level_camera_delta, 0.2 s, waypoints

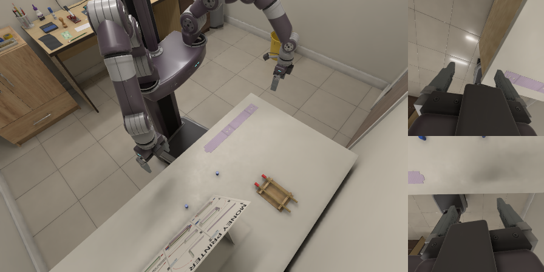R -217 687 358, 0 100 0, -56 0 -83, 94. L 340 765 825, 0 100 0, -56 0 -83, 94. Base. Camera 863, -5 83 55, 100 6 0

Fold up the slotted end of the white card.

R499500500500500500500 L499499500500500500500 B529536460
